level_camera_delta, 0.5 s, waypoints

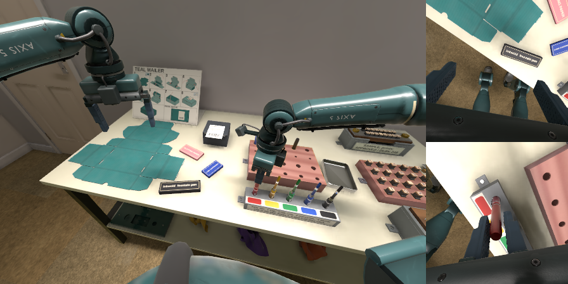R 143 387 304, 0 100 0, 45 0 89, 20. L -226 233 357, 0 100 0, 98 0 19, 110. Base. Camera 514, 0 64 77, 100 0 0

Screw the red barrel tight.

R500500500500500500480 L500500500 B500500500
